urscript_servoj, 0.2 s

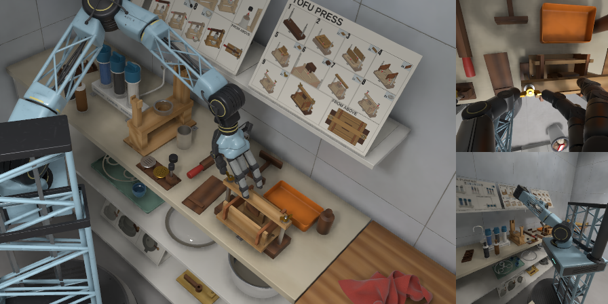R joints 40 57 -81 113 62 61 9, -20 -615 178, -13 -10 -99, -89 -43 16, 40, tips 0 -35 175, 30 94 176, 0 29 177, -30 95 176. Torso joints 475. Camera -1097 -153 1422, 66 -27 -70, -30 -95 9
servoj([0.6927, 0.9928, -1.4209, 1.9673, 1.0744, 1.0703, 0.1537])
rq_move(188)
set_thumb([0.000, -0.035, 0.175])
set_index([0.030, 0.094, 0.176])
set_middle([0.000, 0.029, 0.177])
set_ring([-0.030, 0.095, 0.176])
set_torso([0.475])

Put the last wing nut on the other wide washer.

rq_move(167)
set_thumb([0.000, -0.043, 0.175])
set_index([0.030, 0.105, 0.171])
set_middle([0.000, 0.038, 0.177])
set_ring([-0.030, 0.106, 0.170])
